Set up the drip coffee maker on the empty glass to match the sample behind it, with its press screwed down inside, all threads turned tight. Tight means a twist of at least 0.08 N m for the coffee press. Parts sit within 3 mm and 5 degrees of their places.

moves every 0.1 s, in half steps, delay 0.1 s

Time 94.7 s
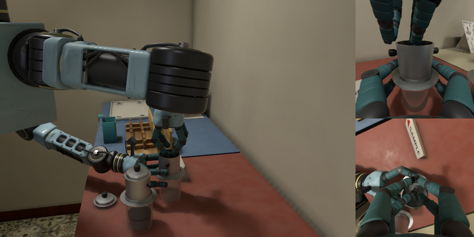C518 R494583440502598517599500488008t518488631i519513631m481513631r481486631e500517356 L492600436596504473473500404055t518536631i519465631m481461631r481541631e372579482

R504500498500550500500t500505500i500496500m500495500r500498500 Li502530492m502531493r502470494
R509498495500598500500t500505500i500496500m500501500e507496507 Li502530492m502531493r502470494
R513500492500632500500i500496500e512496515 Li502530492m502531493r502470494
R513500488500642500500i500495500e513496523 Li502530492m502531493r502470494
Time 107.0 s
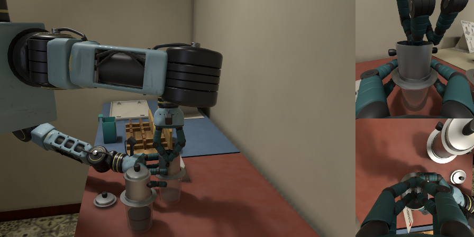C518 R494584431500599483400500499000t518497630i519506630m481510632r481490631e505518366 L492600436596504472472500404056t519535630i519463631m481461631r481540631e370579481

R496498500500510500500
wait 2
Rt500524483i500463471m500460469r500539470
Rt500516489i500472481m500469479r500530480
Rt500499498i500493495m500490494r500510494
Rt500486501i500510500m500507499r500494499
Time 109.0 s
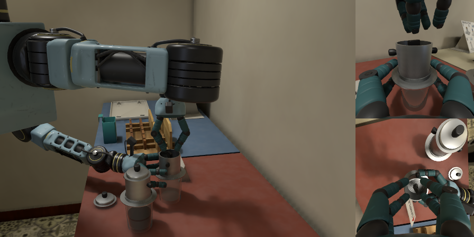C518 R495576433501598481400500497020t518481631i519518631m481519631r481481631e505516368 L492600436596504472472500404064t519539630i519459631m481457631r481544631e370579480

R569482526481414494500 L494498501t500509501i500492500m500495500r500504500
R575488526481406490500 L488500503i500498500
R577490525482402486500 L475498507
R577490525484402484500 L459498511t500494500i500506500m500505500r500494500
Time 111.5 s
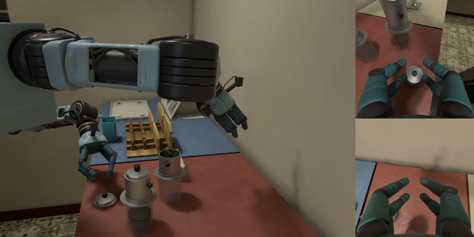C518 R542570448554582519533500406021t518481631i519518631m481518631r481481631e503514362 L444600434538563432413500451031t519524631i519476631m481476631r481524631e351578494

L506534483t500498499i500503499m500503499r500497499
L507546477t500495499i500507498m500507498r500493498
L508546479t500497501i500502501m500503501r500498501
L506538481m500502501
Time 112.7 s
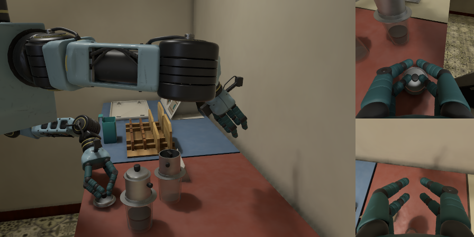C518 R542570448554582519533500406021t518481631i519518631m481518631r481481631e503514362 L446611429538563432413500451002t519509631i519491631m481486632r481516632e353580490

Lt500499500i500501500m500503499r500497499
Lt500497498i500506497m500509497r500491497
L498498500t500493496i500512494m500515494r500485495
L498494500t500491495i500515492m500518492r500482493
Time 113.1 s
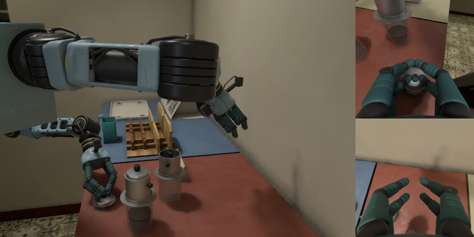C518 R542570448554582519533500406021t518481631i519518631m481518631r481481631e503514362 L446611429538563432413500451000t519506630i519494631m481488631r481515631e353580490

L498482500t500497498i500505497m500508496r500492497
L500466500500498500500t500500499i500502499m500505498r500495499e504500498
L510444501500494500500i500501499e511500495
L522422501500488500500m500506498e523500493
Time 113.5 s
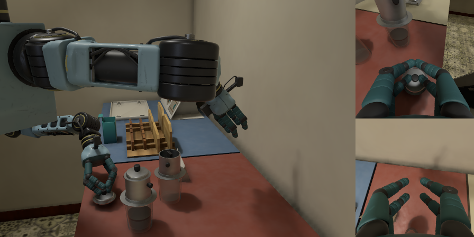C518 R542570448554582519533500406021t518481631i519518631m481518631r481481631e503514362 L447607429538563432413500451000t519507630i519494630m481487631r481515631e353579490

L543402505500482498500t500499500e541500491
L555390506500476498500r500494498e559500487
L565382507500472498500e573496484
L567380506500470500500e582490478
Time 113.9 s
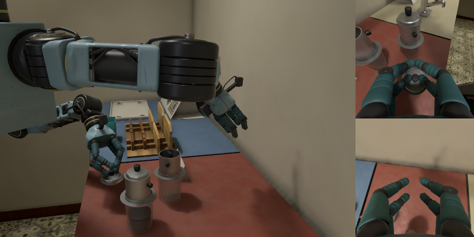C518 R542570448554582519533500406021t518481631i519518631m481518631r481481631e503514362 L456588430547563438420500439000t519507630i519493630m481487631r481515631e363579488

L571388508500468500500t500498500i500503499e588482476
L580400509500468500500e592476475
L594428509500470498500t500498499e590472474
L608454512500470498500e587464486
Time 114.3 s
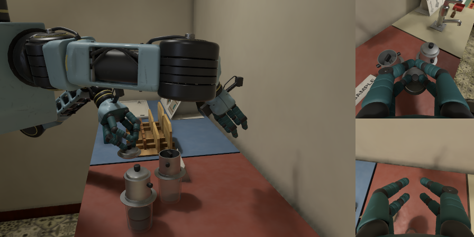C518 R542570448554582519533500406021t518481631i519518631m481518631r481481631e503514362 L469571431556563447431500427000t519507631i519493630m481487631r481515631e375577485

L614480513500472498500e584452511
L610498514500472498500e576442530
L586514512500478498500e556450534
L557524510500486498500e533464528
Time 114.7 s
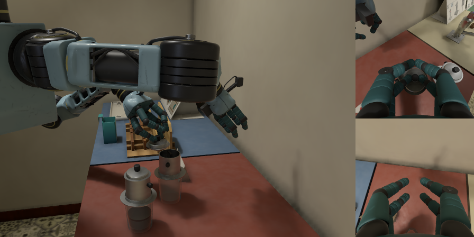C518 R542570448554582519533500406021t518481631i519518631m481518631r481481631e503514362 L491568434565563458446499416000t519507630i519493630m481487631r481515631e392566487

L527528505500492498500e515480522
L508524503e504488518
Le499494512
hold
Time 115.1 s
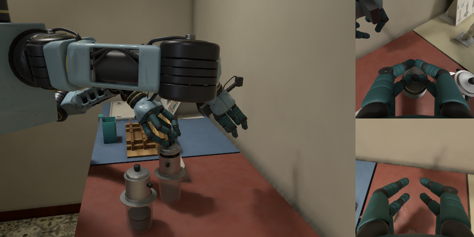C518 R542570448554582519533500406021t518481631i519518631m481518631r481481631e503514362 L495573435567563460449500414000t519507630i519493630m481487631r481515631e394564490

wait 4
L496500500
hold
L498502502
L498504502
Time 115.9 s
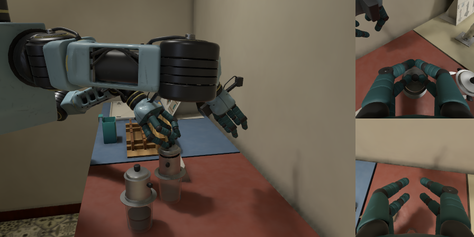C518 R542570448554582519533500406021t518481631i519518631m481518631r481481631e503514362 L495573435567563460449500414000t519507630i519493630m481487631r481515631e394564491

L498506502
L496508500
L496510500
L496508500
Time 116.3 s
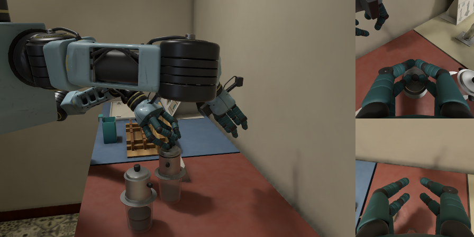C518 R542570448554582519533500406021t518481631i519518631m481518631r481481631e503514362 L495574435567563460449500414000t519507630i519493630m481487631r481515631e393564491

L496506500
hold
hold
hold
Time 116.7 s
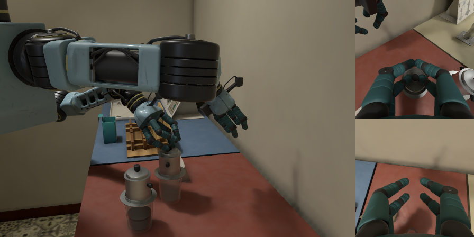C518 R542570448554582519533500406021t518481631i519518631m481518631r481481631e503514362 L495576435567563460449500414000t519507630i519493630m481487631r481515631e393564491

Lt499500500i500501499m500505498r500496498
Lt500507501i500494500m500499499r500501499
Lt500514501i500487501m500492500r500506500
Lt500515501i500485501m500490500r500508500
Lm500491500r500507500
Lt500505500m500495500r500504500
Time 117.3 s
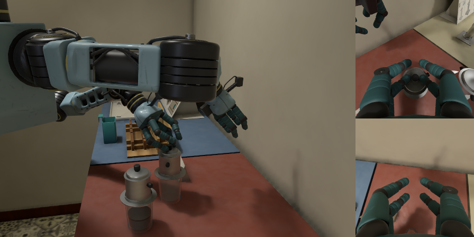C518 R542570448554582519533500406021t518481631i519518631m481518631r481481631e503514362 L495576435567563460449500414022t518520631i519482631m481480631r481521631e393564491

Li500497500
hold
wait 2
L494492501
L490484503
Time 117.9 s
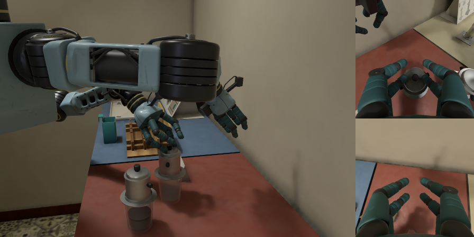C518 R542570448554582519533500406021t518481631i519518631m481518631r481481631e503514362 L495576435567563460449500414030t518523631i519477631m481477631r481523631e393564491

L483468508
L473452513
L458440523
L443436533e480500533
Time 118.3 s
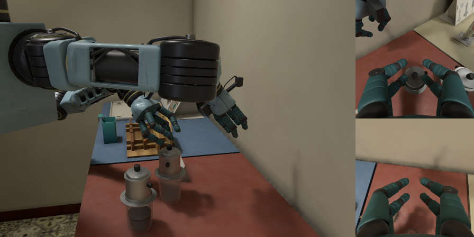C518 R542570448554582519533500406021t518481631i519518631m481518631r481481631e503514362 L491568437567563460449500414030t518523631i519477631m481477631r481523631e392563494

L426438543e468504538
L417444548e457506543
L421456545e456504541
L436468536e465502532
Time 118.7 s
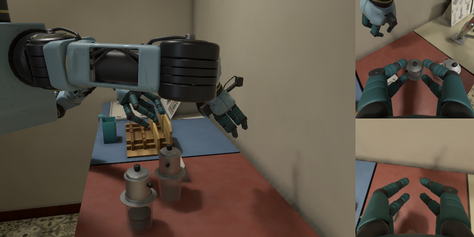C518 R542570448554582519533500406021t518481631i519518631m481518631r481481631e503514362 L480559444567562460449500414030t518523631i519477631m481477631r481523631e387564499

L458480523
L479490510
hold
hold
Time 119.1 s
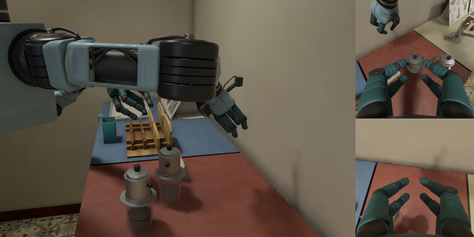C518 R542570448554582519533500406021t518481631i519518631m481518631r481481631e503514362 L473556448567563460449500414030t518523631i519477631m481477631r481523631e382565504

hold
hold
L496498500
hold
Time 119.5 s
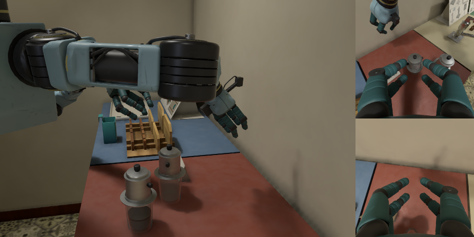C518 R542570448554582519533500406021t518481631i519518631m481518631r481481631e503514362 L473556448567563460449500414030t518523631i519477631m481477631r481523631e382565504

hold
hold
hold
hold
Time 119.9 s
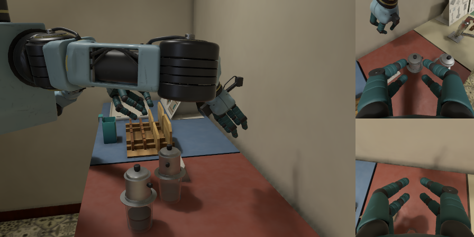C518 R542570448554582519533500406021t518481631i519518631m481518631r481481631e503514362 L473556448567563460449500414030t518523631i519477631m481477631r481523631e382564504

done
